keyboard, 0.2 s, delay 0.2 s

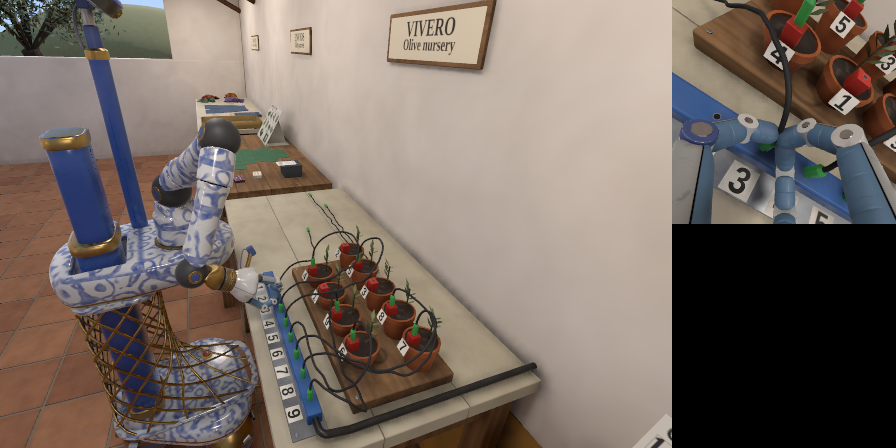R -142 614 793, 74 52 42, 49 1 -87, 0, tips 0 -14 133, 2 1 132, -7 5 131. Base. Camera 680, 1 45 89, 100 -3 0

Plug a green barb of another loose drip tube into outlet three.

> z13 thumb 0 1 -1 index -1 0 -2 middle 2 -1 -2
